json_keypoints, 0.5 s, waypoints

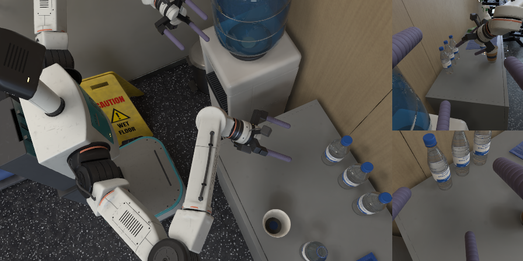R 624 -403 1109, 67 -52 -52, -19 -81 56, 116. L 554 4 1255, 24 -97 -7, -97 -24 -1, 116. Camera 353 -619 2083, 6 37 -93, 89 -44 -12
{"right": {"points": [542.9, -340.6, 1171.6, 637.0, -348.4, 1071.0, 610.8, -458.2, 1146.9]}, "left": {"points": [525.3, 120.2, 1264.0, 488.3, -12.4, 1254.9, 620.3, 20.5, 1255.9]}}

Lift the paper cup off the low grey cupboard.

{"right": {"points": [525.6, -328.0, 1075.0, 588.2, -393.5, 971.0, 564.4, -459.8, 1087.3]}, "left": {"points": [525.4, 120.6, 1263.9, 488.4, -12.0, 1254.8, 620.3, 20.9, 1256.0]}}
